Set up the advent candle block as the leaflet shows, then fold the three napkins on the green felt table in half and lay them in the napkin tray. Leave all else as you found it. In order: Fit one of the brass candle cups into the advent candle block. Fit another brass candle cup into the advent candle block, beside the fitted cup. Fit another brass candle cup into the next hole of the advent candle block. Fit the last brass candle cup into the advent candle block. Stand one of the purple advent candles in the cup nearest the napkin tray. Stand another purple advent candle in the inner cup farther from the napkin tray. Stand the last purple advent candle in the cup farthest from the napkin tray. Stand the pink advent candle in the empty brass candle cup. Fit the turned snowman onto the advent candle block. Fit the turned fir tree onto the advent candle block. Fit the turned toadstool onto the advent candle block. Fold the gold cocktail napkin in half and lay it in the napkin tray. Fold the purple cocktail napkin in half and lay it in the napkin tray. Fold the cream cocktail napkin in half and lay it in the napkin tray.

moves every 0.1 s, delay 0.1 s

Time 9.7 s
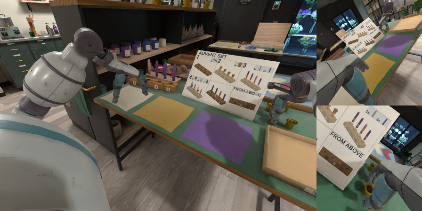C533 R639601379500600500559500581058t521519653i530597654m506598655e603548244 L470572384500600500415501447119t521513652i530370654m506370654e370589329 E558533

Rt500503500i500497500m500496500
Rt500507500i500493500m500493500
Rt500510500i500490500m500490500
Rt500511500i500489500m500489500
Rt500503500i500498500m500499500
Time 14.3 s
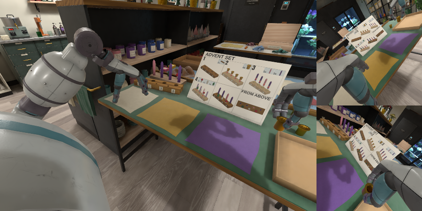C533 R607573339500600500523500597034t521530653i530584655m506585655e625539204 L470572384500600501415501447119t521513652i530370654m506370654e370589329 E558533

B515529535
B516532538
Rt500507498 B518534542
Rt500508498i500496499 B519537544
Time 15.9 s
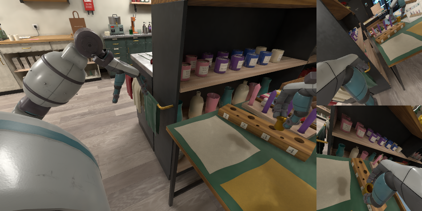C533 R607573339500600500523500597034t521530653i530584655m506585654e625539203 L470572384501600500415501447119t521513652i530370654m506370654e370589329 E558533

B513525531
B511521526
B509517520
B507513515
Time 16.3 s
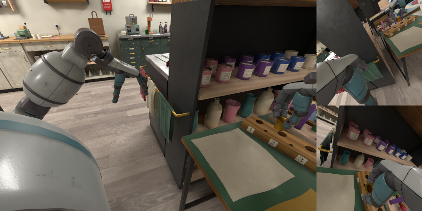C533 R607573339500600500523500597034t521530653i530584655m506585654e624538203 L470572384501600500415501447119t521513652i530370654m506370654e370589329 E558533

B505509511
hold
hold
hold
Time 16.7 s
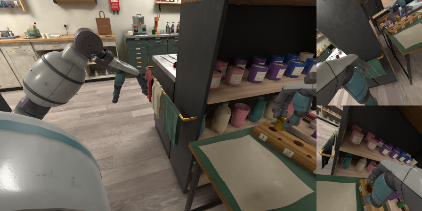C533 R607573339500600500523500597034t521530653i530584655m506585654e625538203 L470572384501600500415501447119t521513652i530370654m506370654e370589329 E558533

hold
hold
hold
E495500
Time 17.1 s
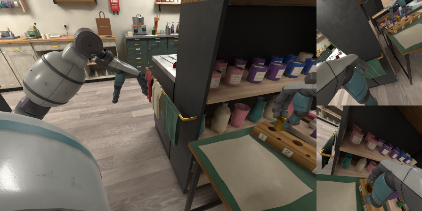C533 R607573339500600500523500597034t521530653i530584655m506585654e624539203 L470572384500600500415501447119t521513652i530370654m506370654e370589329 E558533

E476502
E445504
E409507
E379509
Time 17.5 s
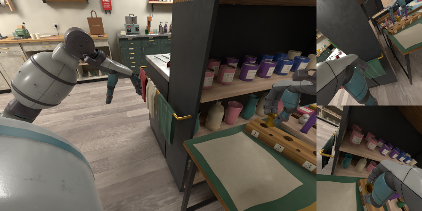C533 R602573344500600500519500598034t521530653i530584655m506585654e625539209 L463572382500600500417501444119t521513652i530370654m506370654e366589324 E556533

E362510
E360510
E374509
E401507
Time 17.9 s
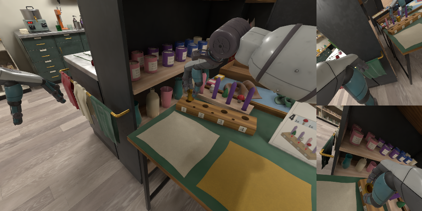C535 R525572381500600500465500594034t521530653i530584655m506585654e615538277 L386571341500600501459501409119t521513652i530370654m506370654e334588240 E524535

E438505
hold
hold
hold
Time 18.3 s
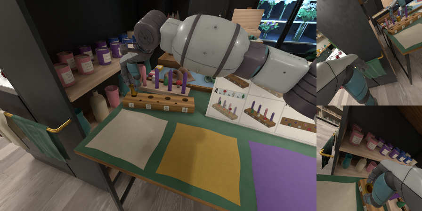C537 R472571381500600500436500577034t521530653i530584655m506585654e591537313 L354571297500600501491501400119t521513652i530370654m506370654e338587185 E505537

hold
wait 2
R498501507
R496502515501499500500
R493505522502498500500
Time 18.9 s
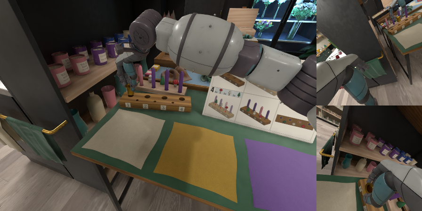C537 R469571381500600500435500576034t521530653i530584655m506585654e589537315 L353571295500600501493501400119t521513652i530370654m506370654e339587183 E504537

R492507526503498500500
R492511527503498500500
R493514527502498500500e485505504
R494517524
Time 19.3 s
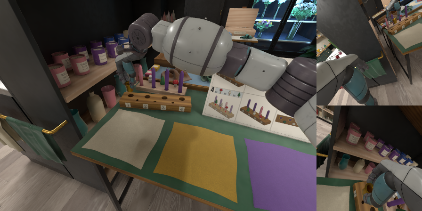C537 R467574391500600503433498574034t521530653i530584655m506585654e584539317 L353571295500600501493501400119t521513652i530370654m506370654e339587183 E504537

R494517521502499500500
R495519516
R497519513501500500500
R499517509
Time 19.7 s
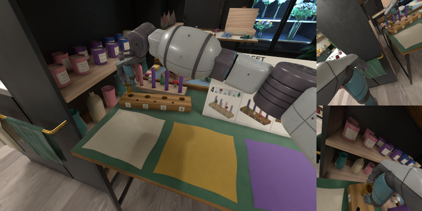C537 R464580399500600504431497573034t521530653i530584655m506585654e578542318 L353571295500600501493501400119t521513652i530370654m506370654e339587183 E504537

R499514505
R499507502
hold
hold
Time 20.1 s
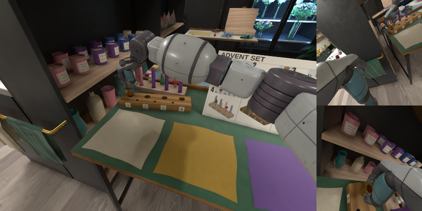C537 R464587403500600504432497573034t521530653i530584655m506585654e576546318 L353571295500600501493501400119t521513652i530370654m506370654e339587183 E504537

hold
hold
R500501501
R501502502
R501503502
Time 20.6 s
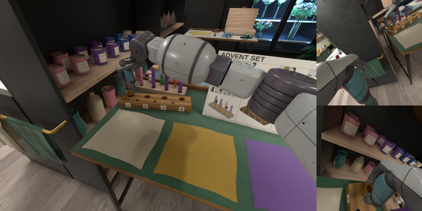C537 R464587403500600504432497573034t521530653i530584655m506585654e576546318 L353571295500600501493501400119t521513652i530370654m506370654e339587183 E504537

R500504501
R500505500
R500505499
R500505500
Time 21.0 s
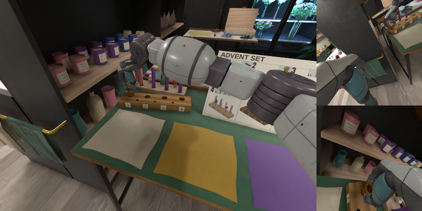C537 R464589403500600504432497573034t521530653i530584655m506585654e576547318 L353571295500600501493501400119t521513652i530370654m506370654e339587183 E504537

R500505500
R500505500
R500504500
R500503500t499509498i500494498
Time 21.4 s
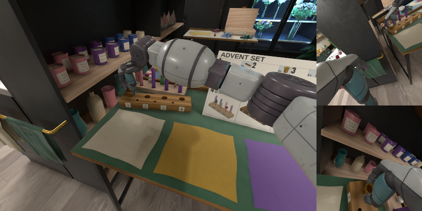C537 R464591403500600504432497573034t521530653i530584655m506585654e576548318 L353571295500600501493501400119t521513652i530370654m506370654e339587183 E504537

R500502500
R500501500
Rt501511498i500494499
R500500500t501512498i499493499
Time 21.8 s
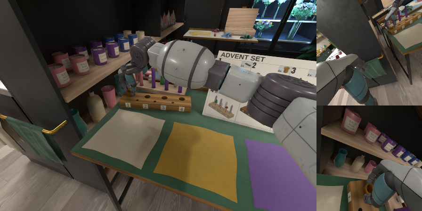C537 R464592403500600504432497573034t520530653i530583654m506585654e576549318 L353571295500600501493501400119t521513652i530370654m506370654e339587183 E504537

hold
hold
R500500500t501510498i500493498e501496500
R500501500i500494499
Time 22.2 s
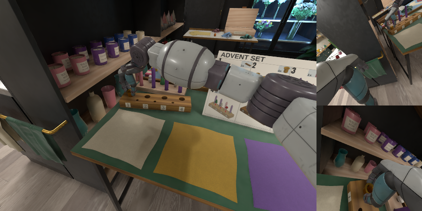C537 R464592403500600504432497573034t520530653i529584655m506585654e576549318 L353571295500600501493501400119t521513652i530370654m506370654e339587183 E504537

R500502500t501509499
R500503500t501508499i500495499
R500504500
R500503500t501508498m500497499
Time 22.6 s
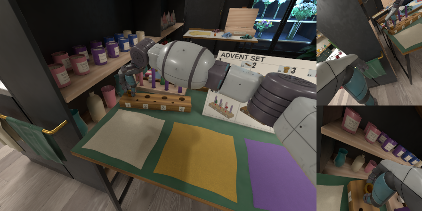C537 R464593403500600504432497573034t521530654i530584655m506584654e576548318 L353571295500600501493501400119t521513652i530370654m506370654e339587183 E504537

R500504500t501507499i500496499
R500503500t501506499i500497499m500498500
R500504500
R500503500t501507498
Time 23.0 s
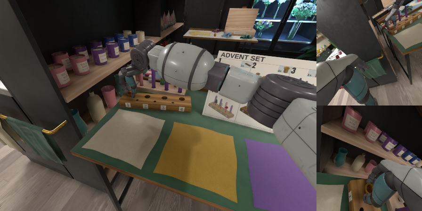C537 R464594403500600504432497573034t521530653i530584654m506585654e576549318 L353571295500600501493501400119t521513652i530370654m506370654e339587183 E504537

R500503500
R500503500t501508499i499495499m501497499
Rt501510498i499493498m501496498
Rt501511498i499492498m501495498
hold
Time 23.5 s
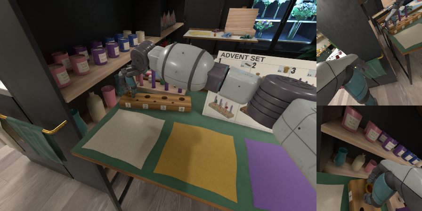C537 R464595403500600504432497573034t521530653i530584654m506585655e576549318 L353571295500600501493501400119t521513652i530370654m506370654e339587183 E504537

Rm500496499
hold
Rt502512498
R500502500
R500503500
R500504500
R500505500
Rt501510498i500493499
R500506500
hold
R500507500i500494499
Rt502509499
hold
Rt502508499
hold
Rt502507499i499495499m500497499
R500506500
R500505500
R500504500t502506499i500495499
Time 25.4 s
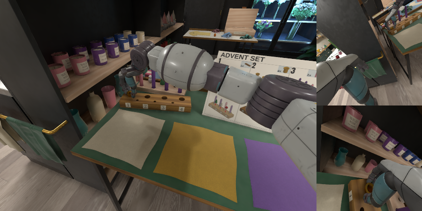C537 R464595403500600504432497573033t521531653i529584655m506585654e576550318 L353571295500600501493501400119t521513652i530370654m506370654e339587183 E504537

R500503500
R500501500
R500500500
R500499500
R500497500
Rt500508498
